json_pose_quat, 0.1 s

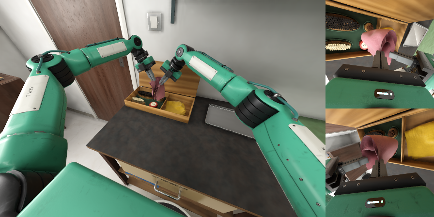R 692 248 194, -1 57 -82, -1 -82 -57, 2. L 700 307 200, -1 -49 -87, -2 -87 49, 2. Camera 135 32 521, 70 26 -67, 35 -94 0
{"right": {"position": [0.692, 0.248, 0.194], "rotation": [0.300, -0.954, 0.004, 0.007], "gripper": 0.002}, "left": {"position": [0.700, 0.307, 0.200], "rotation": [0.251, 0.968, -0.009, -0.001], "gripper": 0.002}}

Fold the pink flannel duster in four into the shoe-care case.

{"right": {"gripper": 0.000}, "left": {"gripper": 0.000}}
